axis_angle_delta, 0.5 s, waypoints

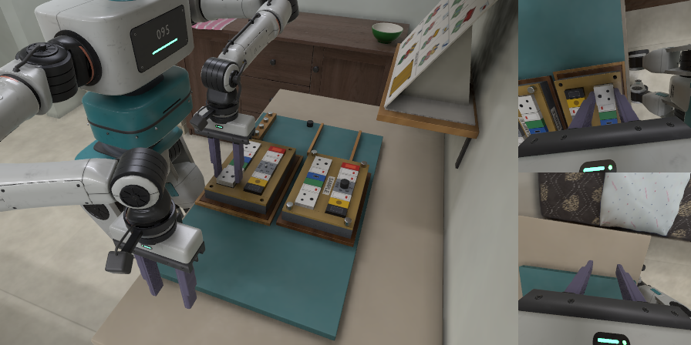R 409 -427 100, 0 0 -100, -100 -3 0, 56. L 343 -90 83, 0 0 -100, -100 -3 0, 44. Base. Camera 683 -689 658, -30 71 -64, 92 39 0

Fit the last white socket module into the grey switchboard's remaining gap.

right position: 0.0 0.0 0.0
left position: 0.1 -0.1 -2.2; gripper: 3.4
base: 0.0 0.0 0.0
